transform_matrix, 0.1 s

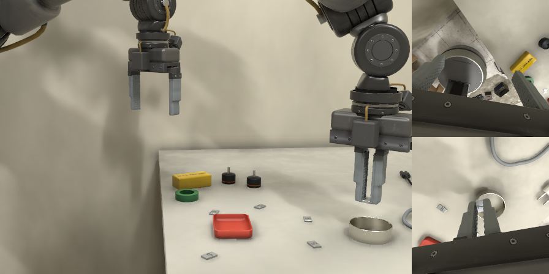R 510 -571 857, 0 0 -100, 11 -99 0, 11. L 519 -92 943, 0 0 -100, 0 -100 0, 110. Camera -164 -861 1071, 73 66 -18, 67 -74 1
right matrix: 0.994 0.111 0.000 0.510 0.111 -0.994 0.004 -0.571 0.000 -0.004 -1.000 0.857; gripper: 0.011
left matrix: 1.000 0.001 0.000 0.519 0.001 -1.000 0.001 -0.092 0.000 -0.001 -1.000 0.943; gripper: 0.110

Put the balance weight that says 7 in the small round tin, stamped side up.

right matrix: 1.000 0.021 0.000 0.497 0.021 -1.000 0.004 -0.585 0.000 -0.004 -1.000 0.846; gripper: 0.000
left matrix: 1.000 0.001 0.000 0.519 0.001 -1.000 0.000 -0.092 0.000 0.000 -1.000 0.943
